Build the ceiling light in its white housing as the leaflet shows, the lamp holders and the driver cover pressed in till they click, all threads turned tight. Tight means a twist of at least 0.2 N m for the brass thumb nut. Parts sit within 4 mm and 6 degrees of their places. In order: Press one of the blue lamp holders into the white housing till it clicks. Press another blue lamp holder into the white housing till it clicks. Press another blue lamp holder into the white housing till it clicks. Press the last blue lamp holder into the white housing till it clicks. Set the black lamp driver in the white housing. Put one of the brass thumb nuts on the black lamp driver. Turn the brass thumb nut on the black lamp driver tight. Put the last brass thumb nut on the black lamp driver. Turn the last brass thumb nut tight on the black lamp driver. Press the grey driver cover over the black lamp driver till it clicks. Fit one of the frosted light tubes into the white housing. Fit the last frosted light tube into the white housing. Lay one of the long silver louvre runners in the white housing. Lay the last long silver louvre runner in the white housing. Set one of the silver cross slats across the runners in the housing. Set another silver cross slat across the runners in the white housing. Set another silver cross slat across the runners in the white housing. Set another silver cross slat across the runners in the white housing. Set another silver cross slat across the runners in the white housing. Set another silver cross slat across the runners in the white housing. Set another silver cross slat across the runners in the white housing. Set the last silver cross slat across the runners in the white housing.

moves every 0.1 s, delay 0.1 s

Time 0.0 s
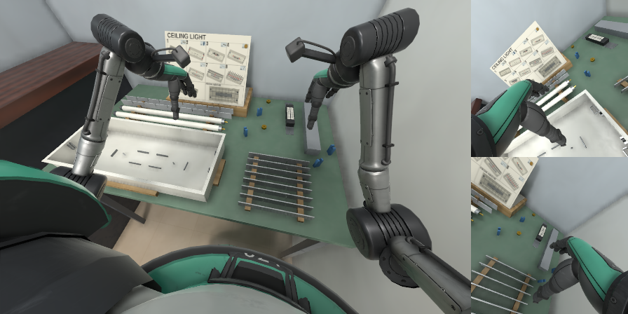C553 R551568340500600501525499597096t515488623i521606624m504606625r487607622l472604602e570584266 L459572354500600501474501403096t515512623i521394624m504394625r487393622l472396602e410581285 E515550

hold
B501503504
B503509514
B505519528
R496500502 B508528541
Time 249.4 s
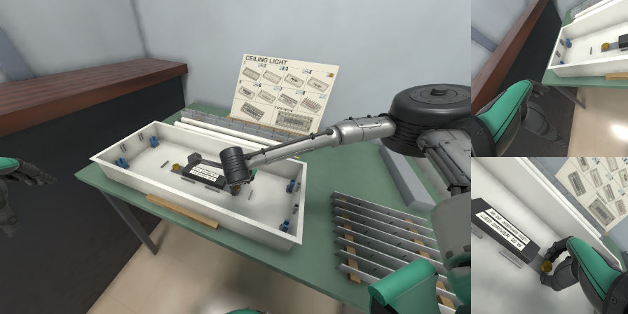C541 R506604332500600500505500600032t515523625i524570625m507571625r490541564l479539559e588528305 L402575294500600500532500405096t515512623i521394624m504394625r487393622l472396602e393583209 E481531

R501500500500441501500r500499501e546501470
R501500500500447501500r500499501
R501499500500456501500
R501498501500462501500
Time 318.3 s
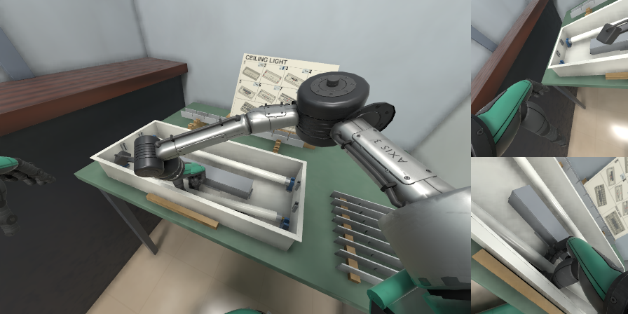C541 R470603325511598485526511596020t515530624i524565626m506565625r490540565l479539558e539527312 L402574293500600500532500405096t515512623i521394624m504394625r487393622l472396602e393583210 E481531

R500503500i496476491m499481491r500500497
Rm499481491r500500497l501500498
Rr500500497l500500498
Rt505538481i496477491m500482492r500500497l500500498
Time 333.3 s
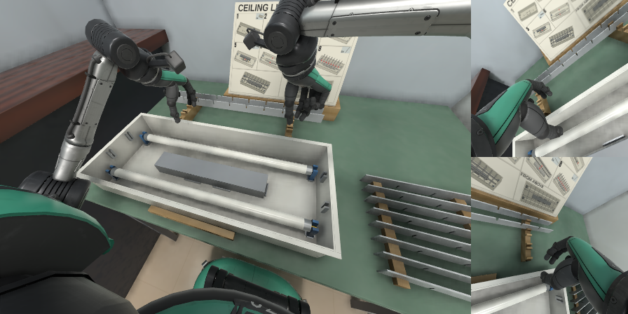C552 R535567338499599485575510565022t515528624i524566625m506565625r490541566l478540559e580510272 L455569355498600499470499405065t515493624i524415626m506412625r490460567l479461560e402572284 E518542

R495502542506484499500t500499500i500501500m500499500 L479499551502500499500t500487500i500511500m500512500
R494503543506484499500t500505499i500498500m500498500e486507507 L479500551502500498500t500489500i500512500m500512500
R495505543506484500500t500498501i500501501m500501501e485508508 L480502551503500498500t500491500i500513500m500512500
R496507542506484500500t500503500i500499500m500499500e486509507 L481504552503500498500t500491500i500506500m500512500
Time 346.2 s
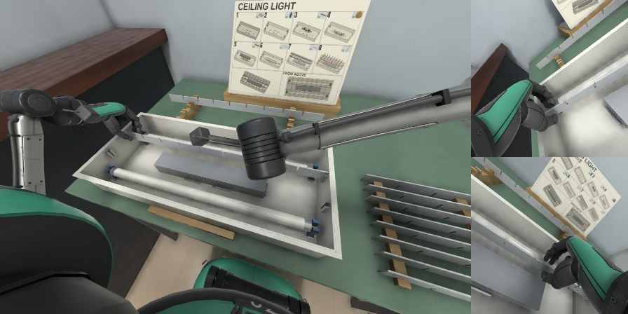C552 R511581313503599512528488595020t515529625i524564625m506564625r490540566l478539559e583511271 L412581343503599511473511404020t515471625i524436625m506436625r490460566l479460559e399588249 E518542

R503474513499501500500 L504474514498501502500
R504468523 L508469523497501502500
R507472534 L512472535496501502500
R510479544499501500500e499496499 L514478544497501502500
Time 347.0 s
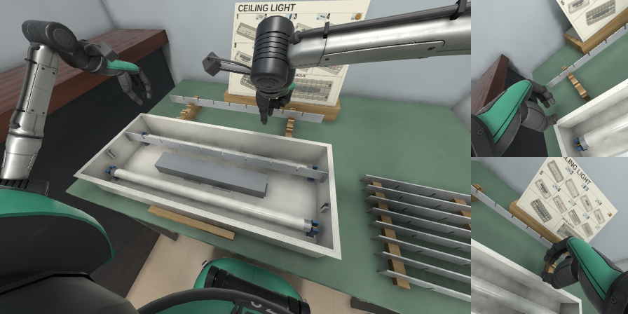C552 R518566343503600508530491595020t515529625i524564625m506564625r490540566l478539560e582509271 L420566373500600505471505405020t515471625i524436625m506436625r490460566l478461560e392563279 E518542

R517504553500499500500 L519503554
R518507551 L522507551503501498500
R517514546 L524512546502501500500
R515519539501499501500 L522518539
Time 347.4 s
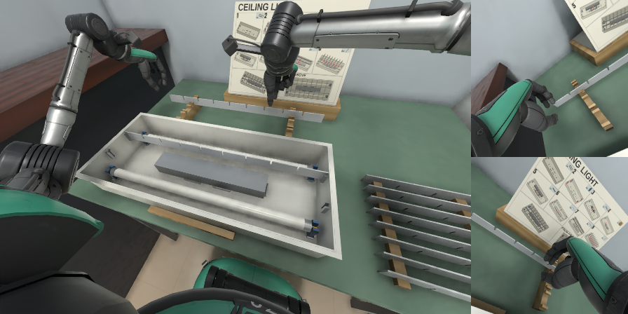C552 R525569364503600507529493595020t515529625i524564625m506564625r490540566l478539560e576515275 L426568394503600507470507405020t515471625i524436625m506436625r490460566l478461560e405559294 E518542

R511519527 L516518527
R507515515e493508504 L511515516
R502509506e496504502 L506508507
Re498501501
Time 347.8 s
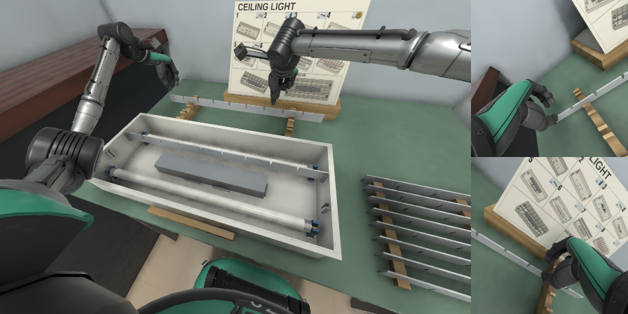C552 R528575372502600507529492596020t515529625i524564625m506564625r490540566l478539560e572520277 L431574402502600507470508405020t515471625i524436625m506436625r490460566l478461560e412559299 E518542

hold
hold
hold
hold
R501500499
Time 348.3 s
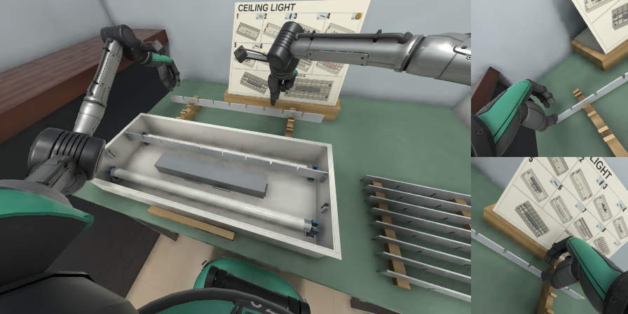C552 R528576372502600508529492595020t515529625i524564625m506564625r490540566l478539560e572521277 L431575403502600508470508405020t515471625i524436625m506436625r490460566l478461560e412560299 E518542

L500500499
hold
hold
hold
R500503499 L499503499
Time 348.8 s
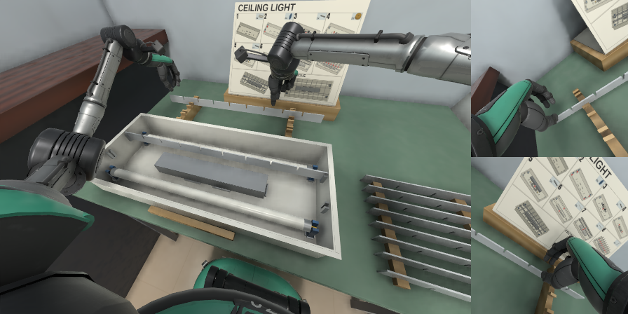C552 R528576372502600508529492595020t515529625i524564625m506564625r490540566l478539560e573521277 L431575402502600508470508405020t515471625i524436625m506436625r490460566l478461560e412560299 E518542

R501507499 L499508499
R501513499 L498514498499499500500
R501517499 L498517498
R501518499 L498518499
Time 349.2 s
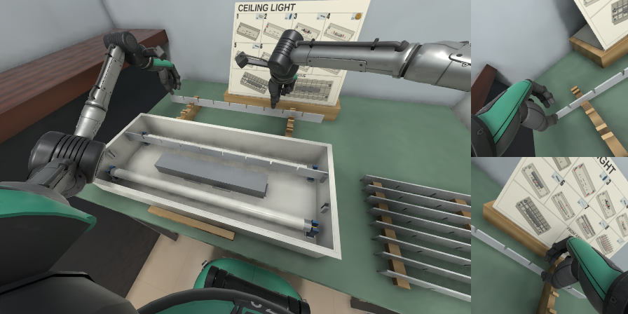C552 R529581372502600508529492595020t515529625i524564625m506564625r490540566l478539560e573523277 L430580402502600507471507405020t515471625i524436625m506436625r490460566l478461560e411562298 E518542

R501516499 L499516499
R500511500 L500512499
R500507500 L501507500
hold
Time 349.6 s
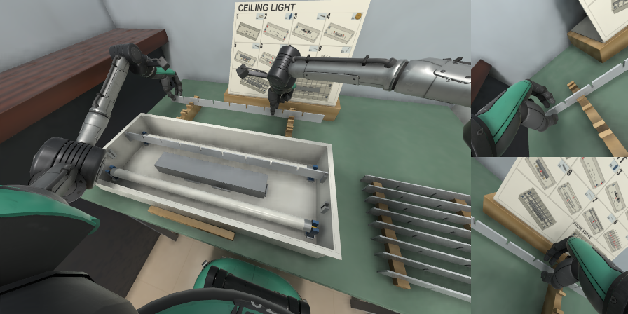C552 R529586372502600508529492595020t515529625i524564625m506564625r490540566l478539560e573526278 L430585402502600507471507405020t515471625i524436625m506436625r490460566l478461560e411564296 E518542

hold
hold
Rt500504500i500498500m500497500 Lt500496500i500503500m500502500
Rt500506500i500496500m500495500 Lt500494500i500505500m500504500
Rm500495500 Lt500494500i500505500m500504500
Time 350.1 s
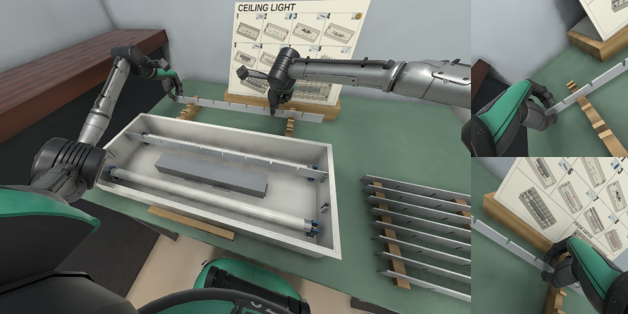C552 R529586372502600508529492595015t515532625i524562625m506561625r490540566l478539560e573526278 L430585402502600507471507405015t515468625i524438625m506438625r490460566l478461560e411564296 E518542

Rt500505500i500496500m500495500 Lt500494500i500505500m500504500
Rt500505500i500496500m500495500 Lt500494500i500505500m500504500
Rt500505500i500496500m500495500 Lt500494500i500505500m500504500
Rt500505500i500496500m500494500 Lt500494499i500506500m500504500
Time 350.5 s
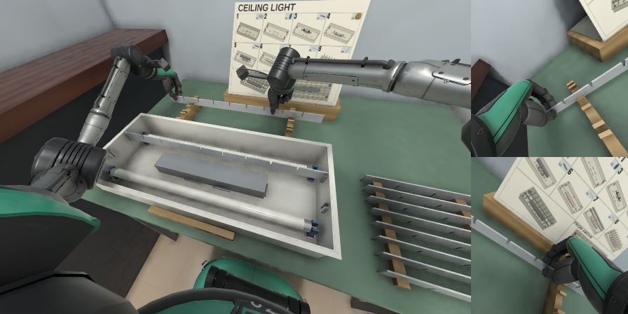C552 R529586372502600508529492595003t515538625i524557625m506555626r490540566l478539560e573526278 L430585402502600507471507405002t515461625i524444626m506443625r490460566l478461560e411564296 E518542

Rt500505500i500496501 Lt500497499i500506499m500505500
Rt500501499i500495500m500500499 Lt500498499i499501499m500505500
Rt500504499i500499500m500497499 Lt501490496i498506498m500503498
Rt502520492i498493496m499490495r500500499l501501499 Lt503472488i496513495m499509494r500500498l501499498
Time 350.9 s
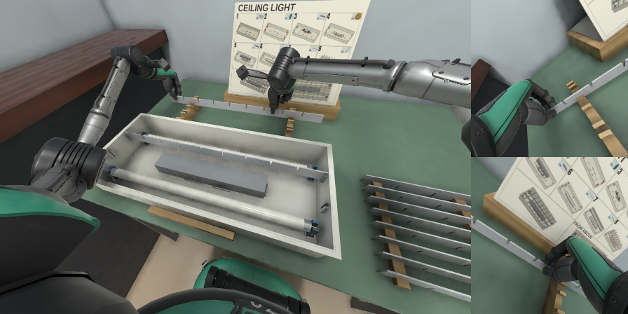C552 R529586372502600508529492595001t515538625i524554626m506554626r490540566l478539560e573526278 L430585402502600507471507405000t515461625i524446626m506446626r490460566l478461560e411564296 E518542

Rt505535483i496486493m498482491r500500497l501501497 Lt506459477i495520491m499516489r500500497
Rt507544473i495480489m498478485 Lt506458474i494522488m499518488l501500497
Rr500500497l501500497 Li494523488m499519488r500500497l501500497
Rt506542474m497477485r500500497l501500498 Lr500500497
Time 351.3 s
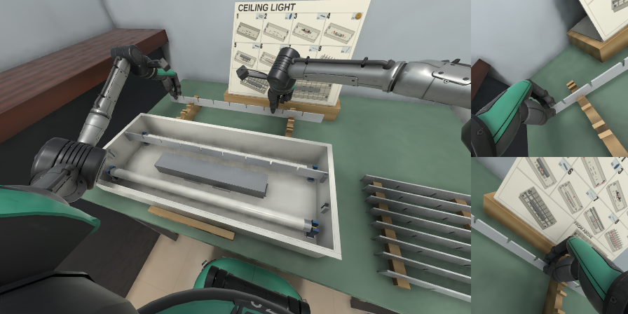C552 R529586372502600508529492595000t515542624i523553625m506553626r490540563l479539556e573526278 L430585402502600507471507405000t515458624i524447626m506446625r490460563l479461557e411564296 E518542

Rl500500498 Lr500500497l500500498
Rr500500497l500500498 Lr500500497l500500498
hold
Rr500501497l500501498 Lr500499497l500499498
R500498499 L500497500
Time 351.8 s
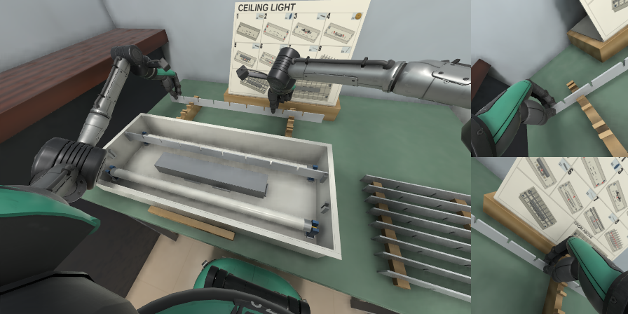C552 R529586372502600508529492595000t514542624i523553625m506553626r490540559l479540554e573526278 L430585402502600507471507405000t516458624i525447626m507446625r490460559l479460554e411564296 E518542

R500494499 L500494500
R499488498i496481490r500501498l500501498 L499488497r500499499l500499498
R498481495 L497481494
R495475488499500500500e505484496 L494475487500499500500
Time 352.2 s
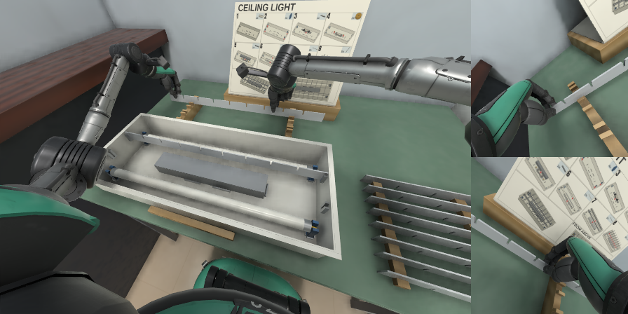C552 R529583371502600508529492595000t514542624i523553625m506553626r490541557l478541551e574524277 L430582401502600507471507405000t516458624i525446626m507446625r490459557l478459552e410563296 E518542

R490471477r499502499l500501500e508479494 L489471476r499499499
R487473466e513478491 L484474465500499500500
R485478458e515478489 L481478457
R485484453 L481485451
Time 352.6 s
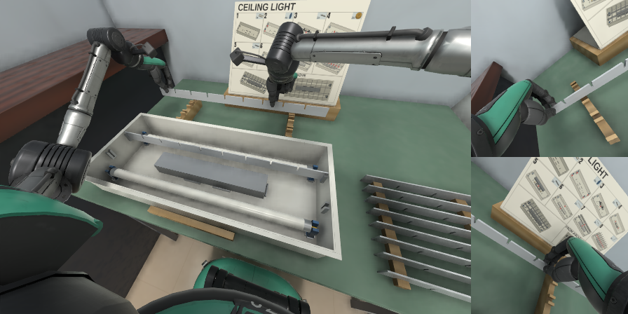C552 R524572361502600507528492596000t515542624i523553625m506553626r490543556l478542551e579514274 L426572390502600508472508404000t516458624i525447626m507446625r490458556l478459551e400562288 E518542

R485490449 L481490448e468503459
R485494447 L480494447499499500500e475508458
R486495447 L480495447e484515460
R486497447 L481497447e494523463
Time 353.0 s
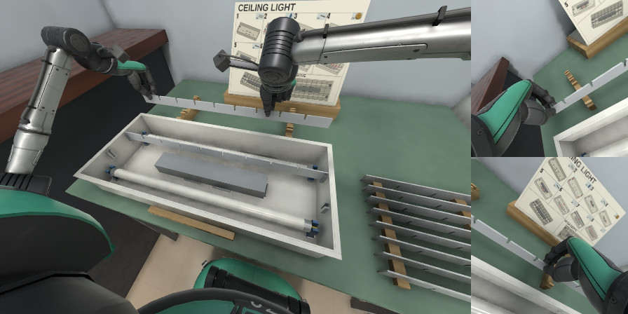C552 R517569340502600508528492596000t515542624i523553625m506553626r490543556l478542551e584509270 L420568369502600508472508404000t516458624i525447626m507446625r490458556l478458551e389567271 E518542

R486499448499500499500 L480500447
R486501448 L479502447
R486503447e497492498 L479503447
R487504448 L481503449
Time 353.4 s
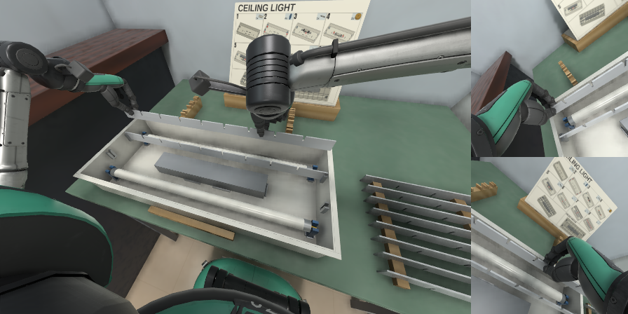C552 R511568318502600508528492596000t515542624i523553625m506553626r490543556l478542551e584505268 L413568347503600508471509405000t516458624i525447626m507446625r490458556l478458551e392579256 E518542

R488504451 L482504452498499501500
R490505458 L484505458e510514470
R492507466 L486506466e505507469
R495506475 L489506476e501502474
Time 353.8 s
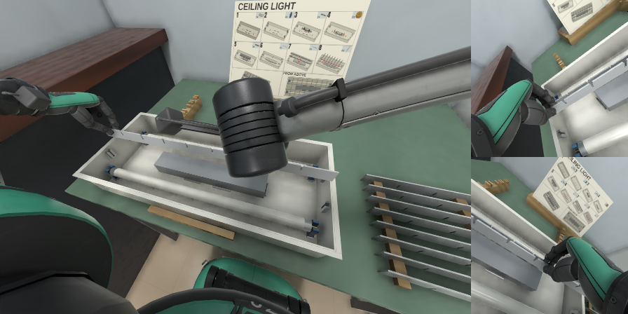C552 R505570300502600508528492596000t515542624i523553625m507553626r490543556l478542551e580503269 L408570328502600508472508404000t516458624i525447626m507446625r490458556l478458551e396585243 E518542

R498505484 L491505485e501502483
R500504491i496482491 L494503492e501502492
hold
Lt504460475r500499500
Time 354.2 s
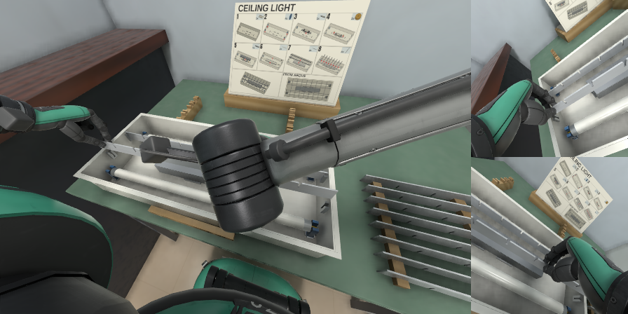C552 R504572294502600508528492596000t515542624i523553625m507553626r490543556l478542551e578504270 L406571322502600507471508404000t516458624i525446626m507446625r490458556l478458551e397586239 E518542

L497500501500499500500
hold
hold
R505502498501502499500 L500503502501500499500
R507503497502502498500 L503506503502501498500
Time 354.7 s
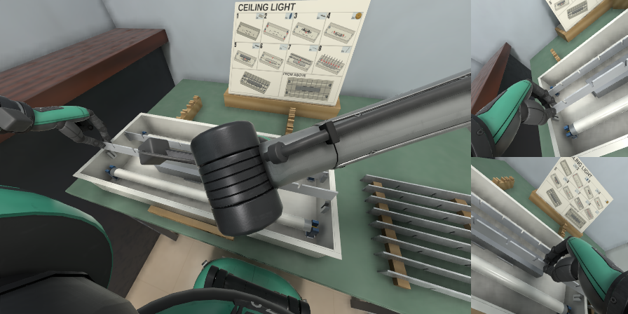C552 R504572293502600508528492596000t515542624i523553625m507553626r490543556l478542551e578504270 L406571322502600507472508404000t516458624i525447626m507446625r490457556l478458551e397586238 E518542

R506505497 L502507502502501499500
R504505498 L498506501
R502505499500501499500t505541474m497476484 L497505501
R502505500 L496505501
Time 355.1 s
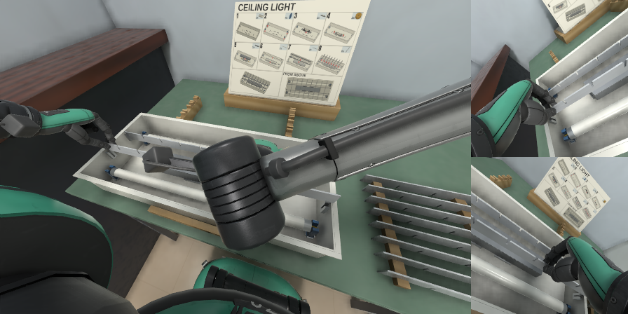C552 R505574293503599510529490595000t515542624i523553625m507553626r490543556l478542551e577504271 L408574323504600509470510405000t516458624i525447626m507446625r490457556l478458551e399588237 E518542

R501504500 L495503501
R500503500 L494502502
L495502502
R502503500 L496502501
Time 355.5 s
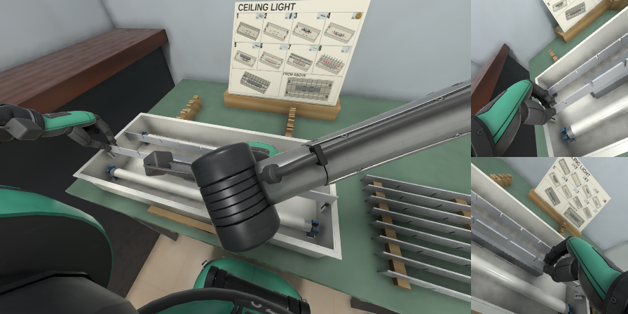C552 R504575293504599510529489595000t515542624i523553625m507553626r490543556l478542551e576504271 L407575323504600509470510405000t516458624i525447626m507446625r490457556l478458551e399588236 E518542

R503505500 L496502501
R503506500500501500500 L497503501501499501500
R503507499500501501500 L497504501
R503507499 L497504500
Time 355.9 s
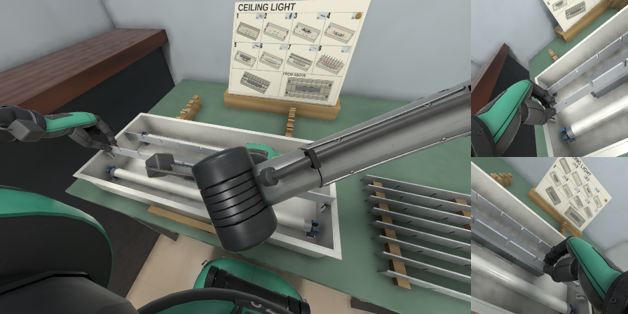C552 R504577293504599510529489595000t515542624i523553625m507553626r490543556l478542551e576505272 L407576323504599510471510405000t516458624i525447626m507446625r490457556l478458551e400589235 E518542

R503505499 L497502501500500501500
L497501501
Rt504541475i496483492
hold
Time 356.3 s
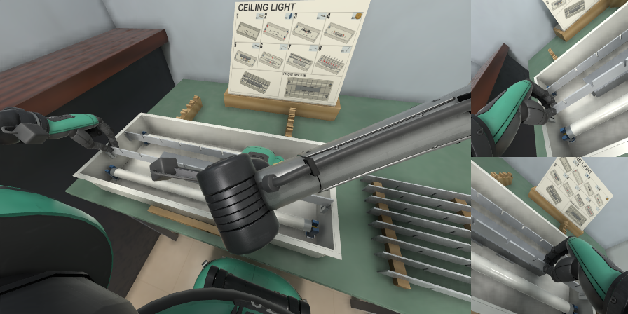C552 R504578293503599510529490595000t515542624i523553625m507553626r490543556l478542551e576506272 L407577323503600509470510405000t516458624i525447626m507446625r490457556l478458551e400589235 E518542

Ri495484493 Lt503460476i493522489
R502502500500500500500i491487494 L497502501
R502504500 L497504501
R502506499i492485493 L497506501
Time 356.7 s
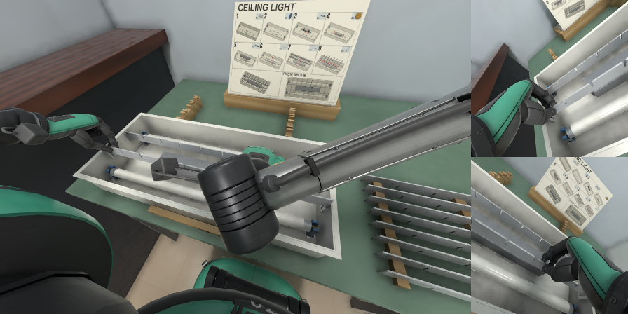C552 R504579293503599510529490595000t516542624i526554625m507553626r490543556l478542551e576506272 L407578323503599510470510405000t516458624i525446626m507446625r490457556l478458551e400589235 E518542

R502508499i495482491 L497508501
R502510499 L498509501
R502510500i493484492 L498509501
R503507500i495483491e498499500 L497507501
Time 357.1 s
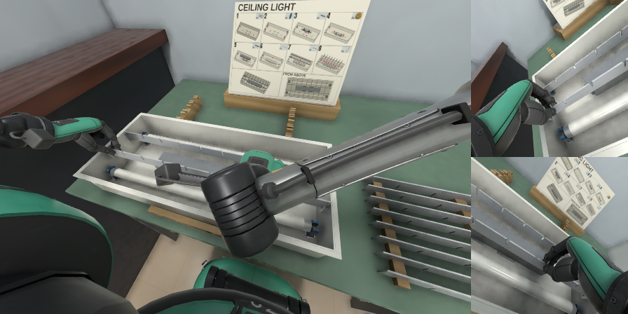C552 R504582293503599510529489595000t516542624i523554625m507553626r490543556l478542551e575508273 L407581323503600509470510405000t516458624i525447626m507446625r490457556l478458551e402590233 E518542

R503505500i498481490e498500500 L497505501
hold
Rt502541475i494485493
hold
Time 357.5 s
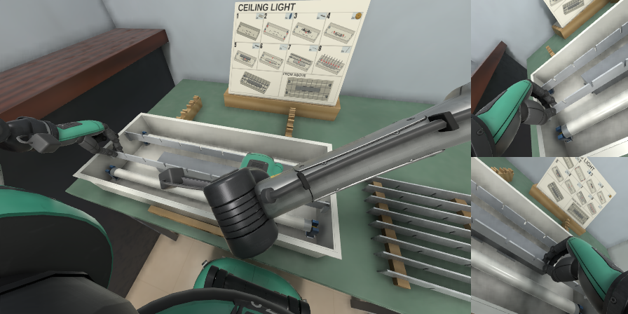C552 R505583293503599510529489595000t516542624i525553625m507553626r490543556l478542551e575508273 L407582323503599510470510405000t516458624i525447626m507446625r490457556l478458551e402590232 E518542

hold
Rt500522490i497492497m498487493 Lt501478490i496511495m498510494
Rt500499500i499500500m500499500 Lt500501500i500501500m500501500
Ri500501500m501501500 Li500499500m500499500
Rt500499500i500501500m501501500 Lt500501500i500499500m501499500
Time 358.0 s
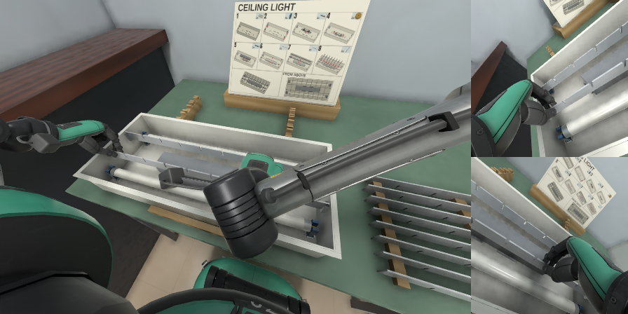C552 R505583293503599510529489595000t517539625i525554625m507554626r490543556l478542551e575508273 L407582324503599510470510405000t517460625i525445626m507445625r490457556l478458551e402590232 E518542

Rt499499499i500502499m500502499 Lt499501499i500498499m500498499
Rt499498499i500503499m500502499 Lt500502499i500497499m500498499
Rt499492499i500508500m500508499r500498504l501498502 Lt499509499i500492499m500492500r500501502l500501503
Rt499491500i500508501m500508500r500499503l500499503 Lt499510500i499493500m500492501r500502506
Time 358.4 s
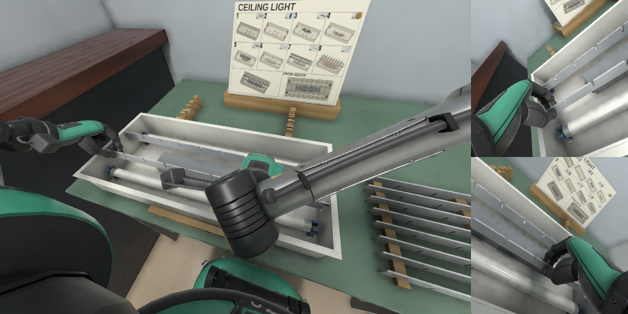C552 R505584293503599510530490595007t516536624i525558624m507558625r490542557l478542551e575508273 L406583324503599510470510405007t516463624i525441625m507441624r490458557l478459551e403590232 E518542

Rt499494500i499505501r500498507l501498505 Lt499507501m500495501r500501505l501502506
Rl500499503
Rr500500504 Lr500500502l500500503
Rr500500502l500500502 Lt500499500r500500502l500500502
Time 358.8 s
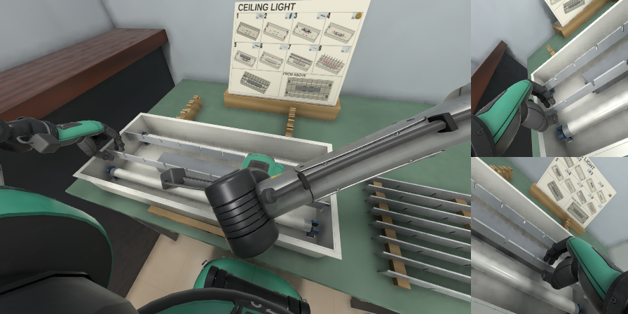C552 R505584293503599510530490595018t515530624i524563625m507564626r490541563l478540556e575508273 L406583324503599510471510405019t515470625i524437625m507436625r490459562l478460557e403590232 E518542

Rr500500502 L500499500m499500500r500500502
R500499500m499499500 L500498500r500500502l501500502
R500498500r500500502l501500502 L500494500r500500502
R500497500 L501488500
R500496500 L506481504499501501500r500501501
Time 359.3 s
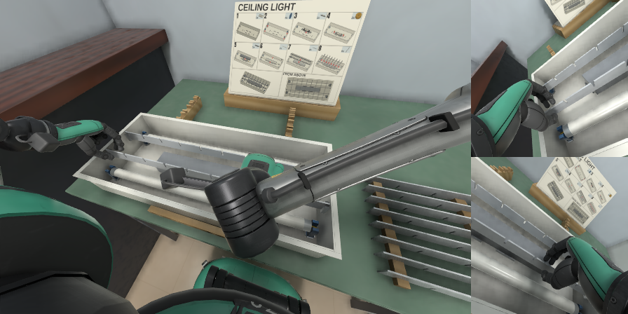C552 R505583293503599510530490595018t515530624i524563625m506563626r490541566l478540559e575508273 L406581324503599510471510405018t515470624i524437625m506436625r490459565l479461559e401590233 E518542

R500495500l500499501 L513476509497503502500
R500492500 L522475515495505503500r500501501
R500489500 L532477519495507503500
R500486500 L540480518497509502500
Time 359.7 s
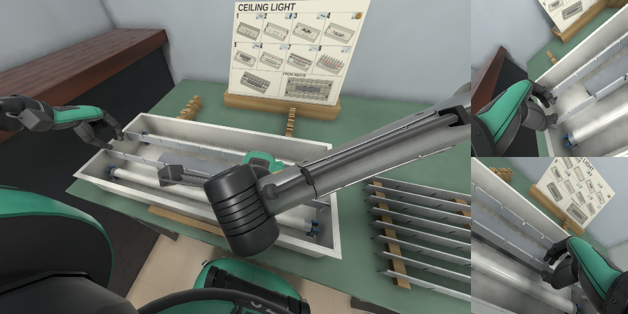C552 R505581293503599510530490595018t515530624i524563625m506563626r490541566l478539560e576507272 L413572328500600504465504406018t515470624i524437625m506436625r490460566l479460559e392581246 E518542

R500483500 L545482513499510500500
R500481500 L548483508500511498500
R500481500 L550485503500512498500
R500483500e504489494 L549488499500512498500
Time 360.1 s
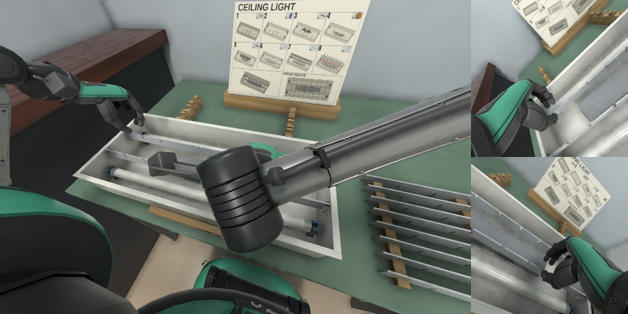C552 R505574293503599510530490595018t515530624i524563625m506563626r490541566l478539560e578504270 L432565332499600502452501412018t515470624i524437625m506436625r490460566l479460559e387572258 E518542

R500485500e503491495 L547490496499511499500
R500488500 L539493495499509499500
R500492500 L527496495500507499500
R500496500 L516499496e497491504
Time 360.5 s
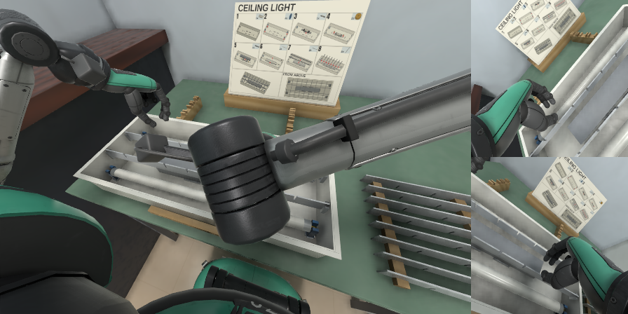C552 R505568293503599510530490595018t515530624i524563625m506563626r490541566l478539560e579502269 L449562331499600500440499420018t515470624i524437625m506436625r490460566l479460559e385563266 E518542

L507499498e498495501
hold
hold
hold
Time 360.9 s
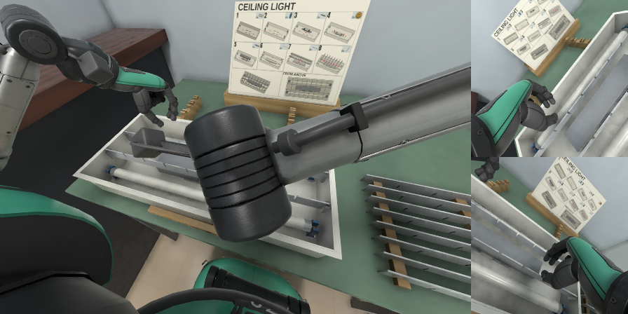C552 R505567293503599510530490595018t515530624i524563625m506563626r490541566l478539560e579501269 L452561330500600500439500421018t515470624i524437625m506436625r490460566l479460559e384561266 E518542

B500500502
B498500511
B496500523
B494500536
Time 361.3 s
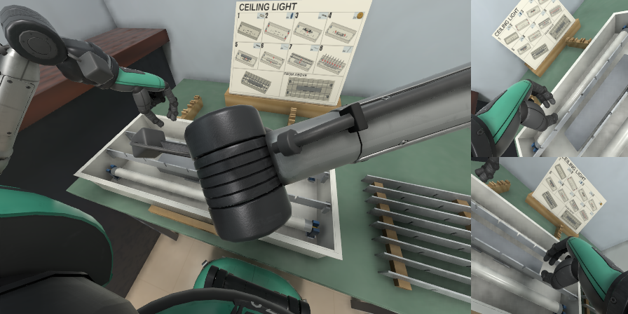C552 R505567293503599510530490595018t515530624i524563625m506563626r490541566l478539560e578501269 L452561330500600500439500421018t515470624i524437625m506436625r490460566l479460559e383562264 E518542

B492499548
R500499499 B490499558
B489499566
B488499573
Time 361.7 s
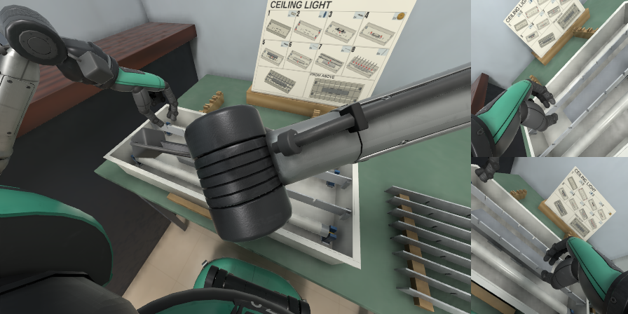C552 R505567293503599510530490595018t515530624i524563625m506563626r490541566l478539560e577501270 L452561330500600500439500421018t515470624i524437625m506436625r490460566l479460559e383562262 E518542

B487499578
B487499580
B487499580
B487498579
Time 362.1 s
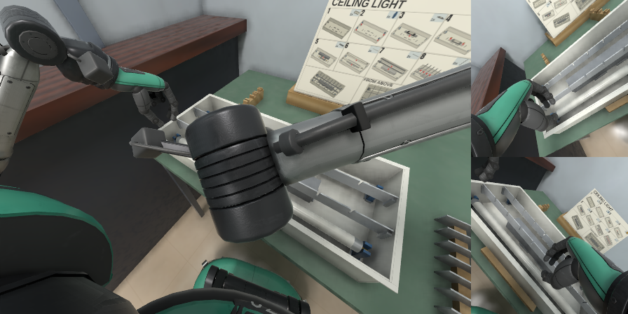C552 R505567293503599510530490595018t515530624i524563625m506563626r490541566l478539560e577501270 L452561330500600500439500421018t515470624i524437625m506436625r490460566l479460559e383562262 E518542

B487499574
B489499568
B490499560
B492499550
